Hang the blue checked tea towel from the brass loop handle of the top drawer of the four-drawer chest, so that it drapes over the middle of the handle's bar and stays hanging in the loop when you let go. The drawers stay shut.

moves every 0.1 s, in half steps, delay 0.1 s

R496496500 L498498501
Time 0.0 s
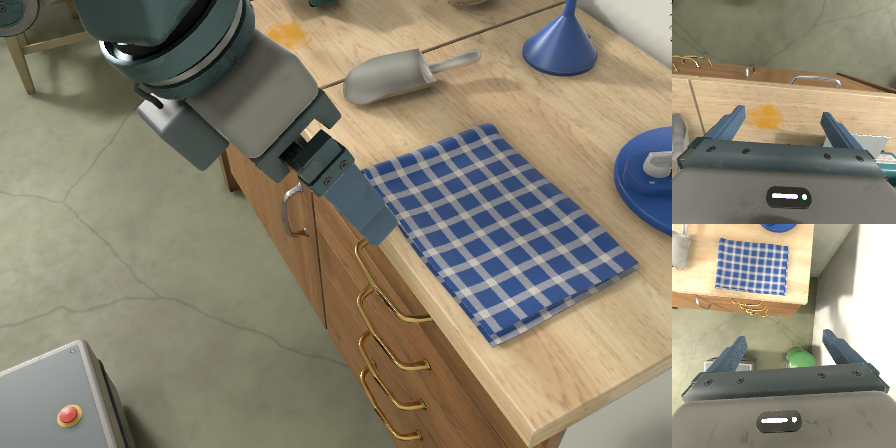C548 R495579324539590520559492420110e416490254 L453639498500600500454500589110e378617460

R496500500 L498496501
R496504500e503504507 Le505502502
R496510502e503508507 L497498499
R496510502
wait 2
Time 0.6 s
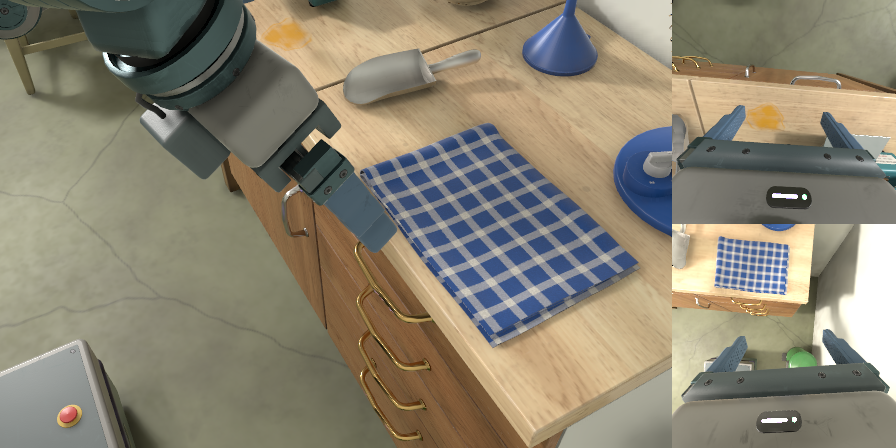C548 R495581324538590520559492420110e416492254 L453639498500600500454500589110e378618460

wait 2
R497502499e503502505 L496502502e501504502
R497514499e503516505 L496516502e501516502
R497532499e503534505 L496534502e501534502
R496548502e505546506 L498550501e501548502
R496554502e503552507 L498554501e503554501
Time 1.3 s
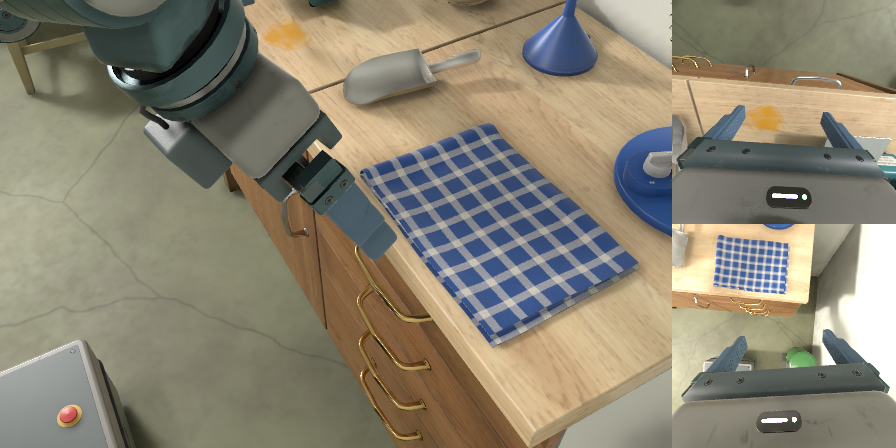C548 R495584324539590520559492420110e417496254 L453642498500600500454500589110e378622460

R496546502e503548507 L498548501e503548501
R496528500e501532506 Le503532501
hold
R496500500
hold
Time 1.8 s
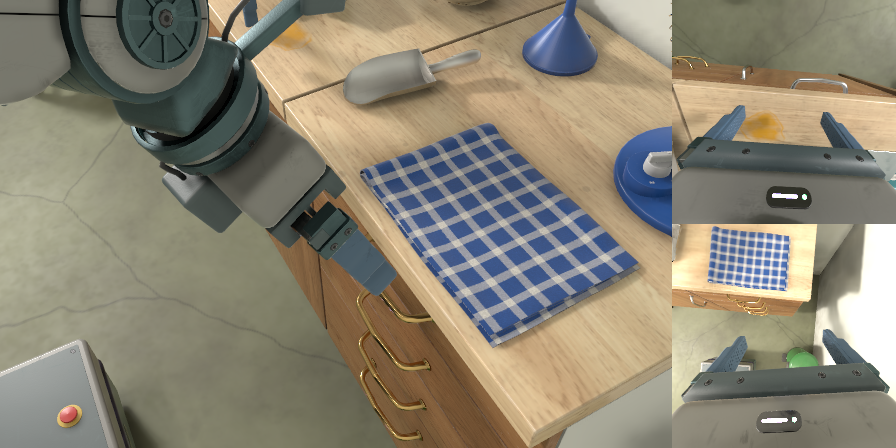C548 R495592324539590520559492420110e416503254 L453650498500600500454500589110e378629460

hold
L498500501
hold
hold
R495498503502500499500
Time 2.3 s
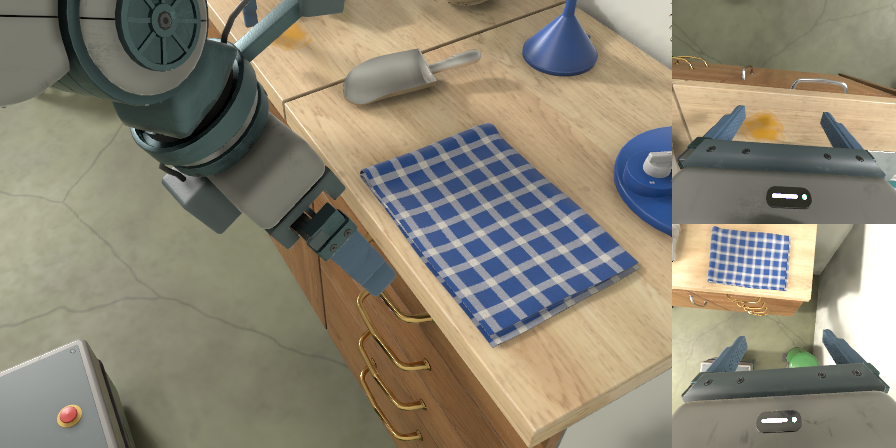C548 R495592324538590520559492420110e416503254 L453650498500600500454500589110e378629460

R492502506507504501500
R489510514516506506500
R485518525527512510500
R481524535537516514500
R476528544550524518500
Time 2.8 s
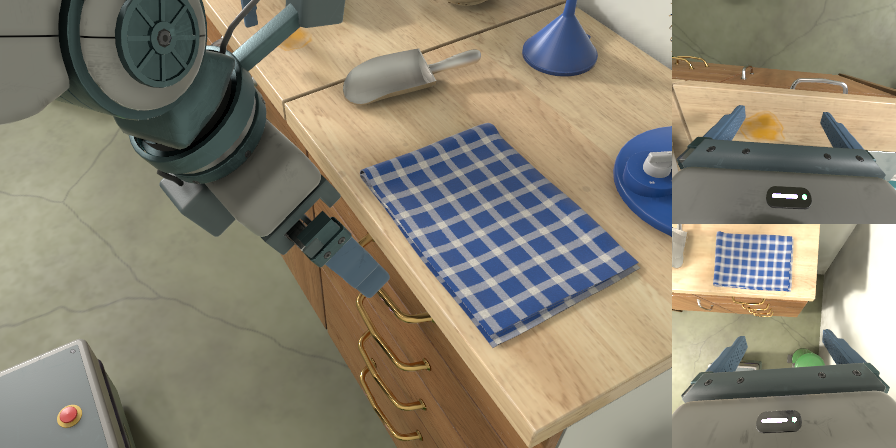C548 R494594326537589526556501417110e417507251 L453650498500600500454500589110e378629460

R472528553559530523500
R471526560570536527500
R470520564577540533500
R473514565584546538500
R479508563591552544500
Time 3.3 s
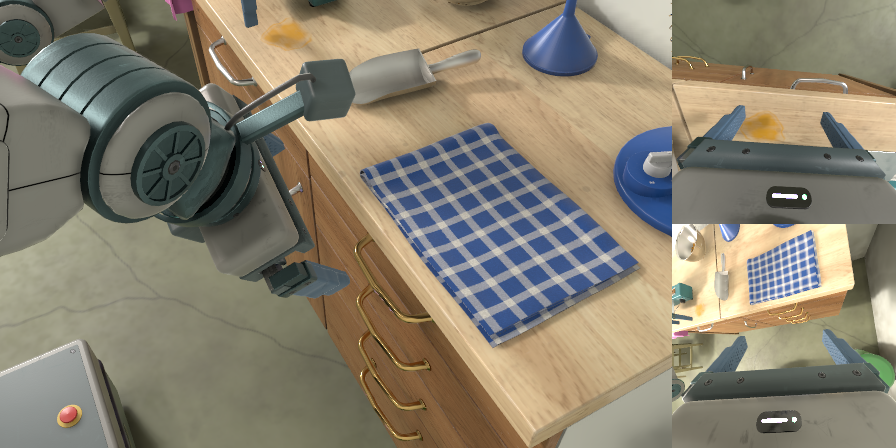C548 R489600337531578555533546417110e419523241 L453650498500600500454500589110e378629460

R484502556596556550500
R491496546599560556500
R498494534601564561500
R505494520602566567500
R511498506602568572500
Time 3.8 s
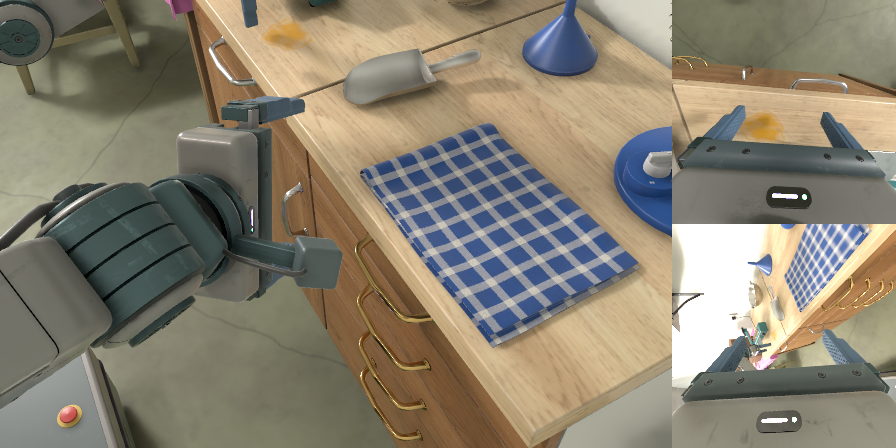C548 R487600347536543582481590461110e417551231 L453650498500600500454500589110e378629460

R515506491601568574500
R517518479597566576500
R516532468594564578500
R514546463589562578500
R508558461585558578500
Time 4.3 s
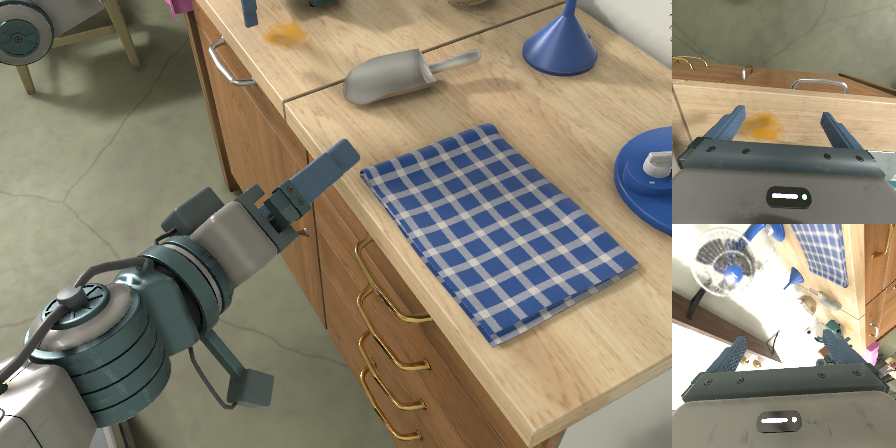C548 R491604345560513579436567538110e408583227 L453650498500600500454500589110e378628460

R502568462579554576500
R495576465571550573500
R486578469564546567500
R482578475557540562500
R478572481549534554500
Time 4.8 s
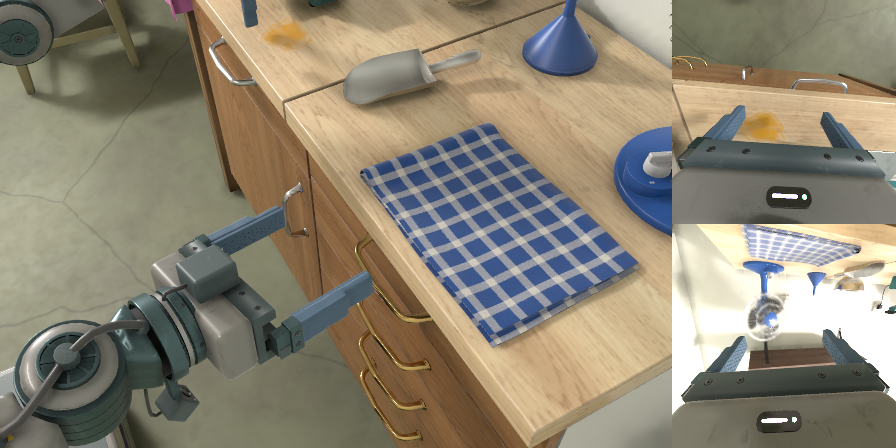C548 R492618338579514559440503580110e397608231 L453650498500600500454500589110e378628460

R476564487542530549500
R476554491534524539500
R479542497526518532500
R484528499519512522500
R488516499
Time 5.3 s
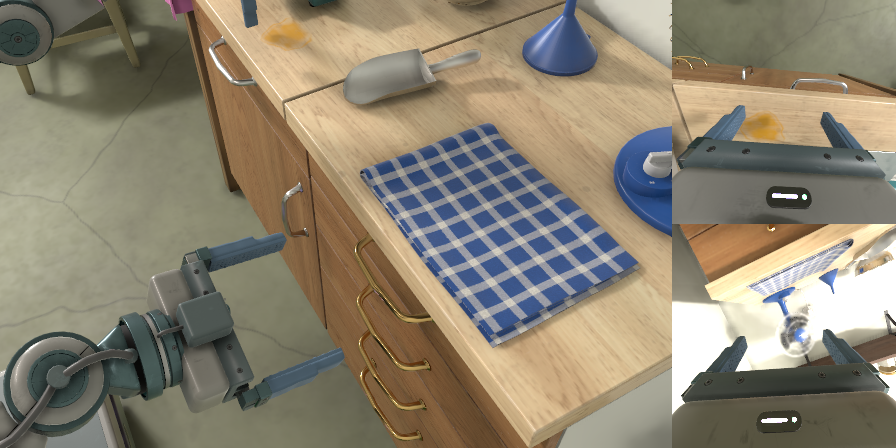C548 R488630336584524549460466585110e390620235 L453650498500600500454500589110e378628460

hold
hold
hold
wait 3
R496492500
hold
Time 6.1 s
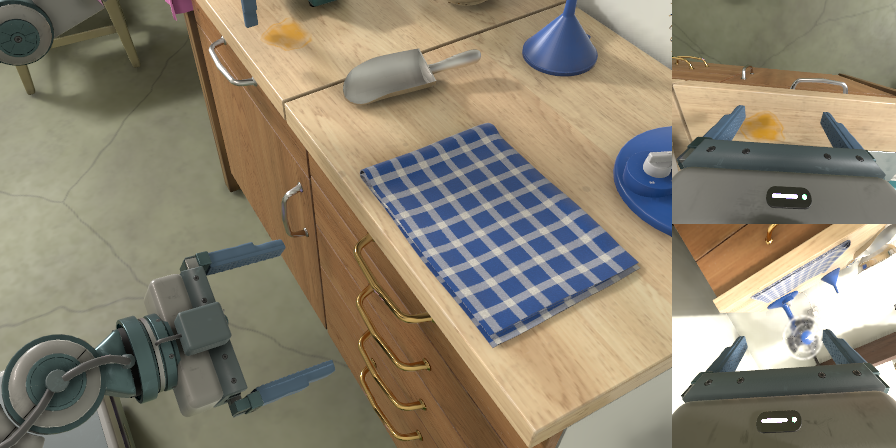C548 R487631336584526548463461585110e389620236 L453650498500600500454500589110e378628460

hold
hold
hold
R501498506499502503500
R502500514498504505500
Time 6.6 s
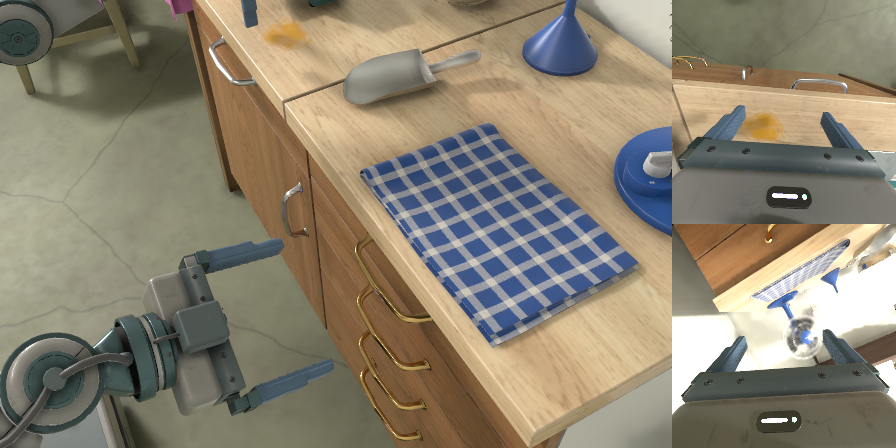C548 R487631336584526548463461585110e389620236 L453650498500600500454500589110e378628460

R510506531495508513500
R516512548491510519500
R526518570488512527500
R531524589487514535500
R533526604485516540500
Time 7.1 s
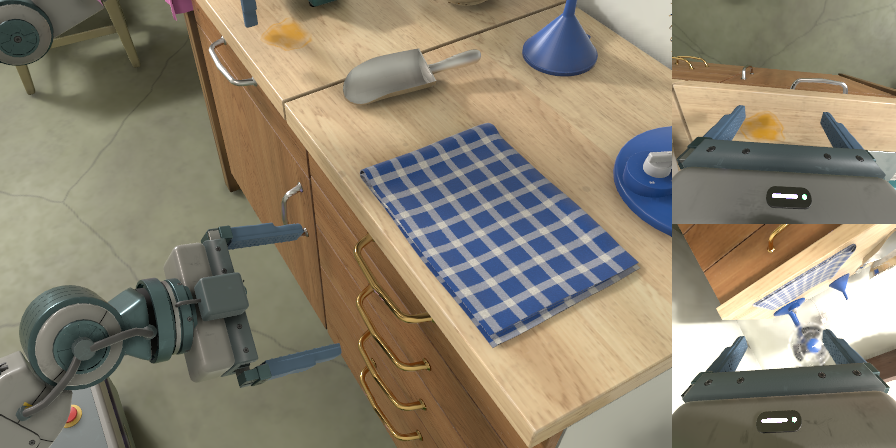C548 R491634345583539540475462589110e390644260 L453650498500600500454500589110e378628460

R534528612484516543500
R533528615483518543500
R533528613483518543500
R532526611483518543500
R531526609484518545500
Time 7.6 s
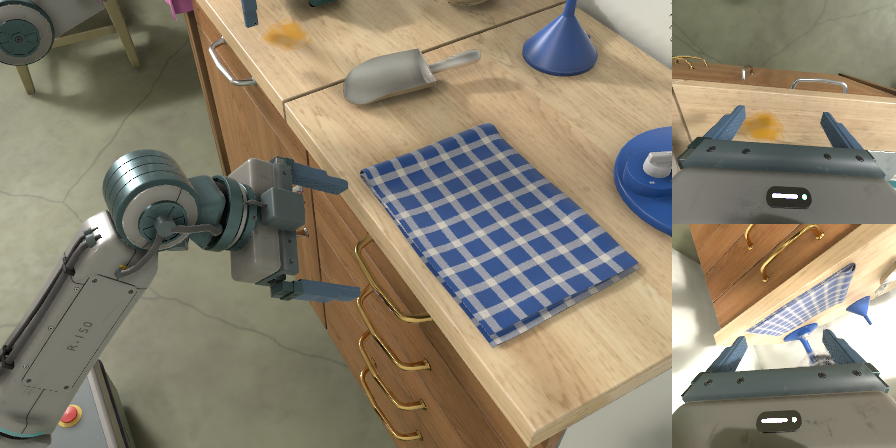C548 R499640366572565524497468595110e399660314 L453650499500600500454500589110e378629460

R533526608484520545500
R533528608483520543500
R531528609483520543500
R530530607482520542500
R531532605482520542500
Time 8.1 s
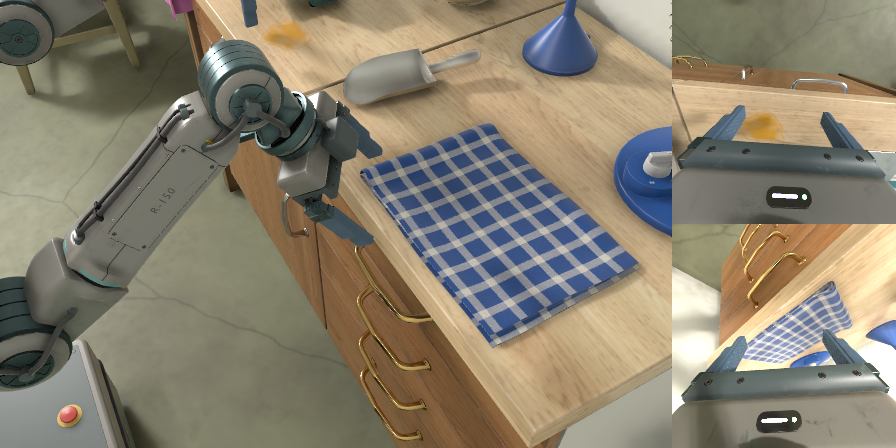C548 R506647387551586507517482597110e410649349 L453650499500600500454500589110e378629460

R529532599484518541500
R525528587486516535500
R521524574488514530500
R515516555490510522500
R509510538494508516500
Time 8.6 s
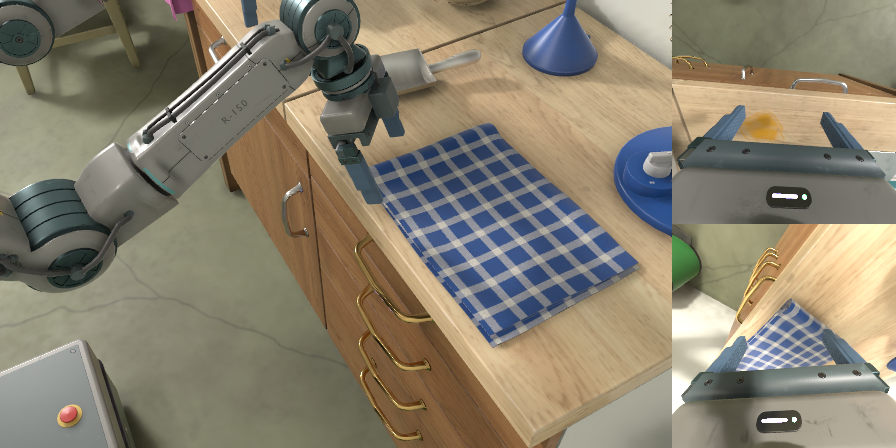C548 R511653404530595492531498595110e421633365 L453650499500600500454500589110e378629460

R503504521
hold
hold
hold
hold
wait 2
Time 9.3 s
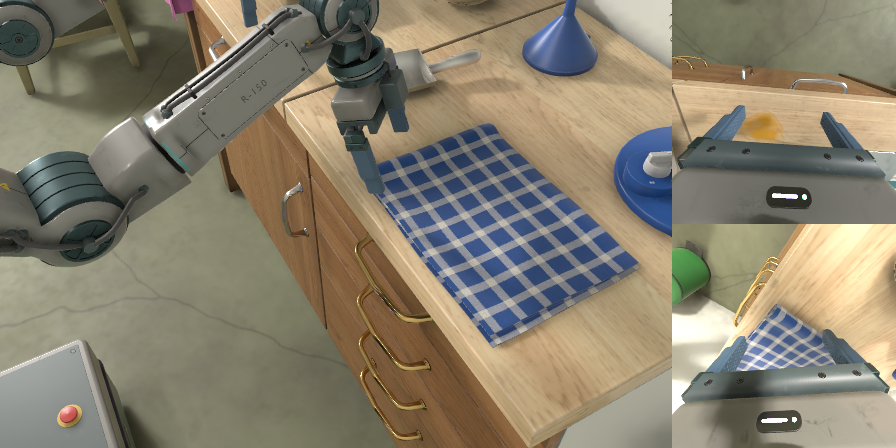C548 R511654407526596491533500595110e424629367 L453650499500600500454500589110e378629460

R501500497
hold
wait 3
R505504496502498504500
R511512490504498509500
R519524484504498514500
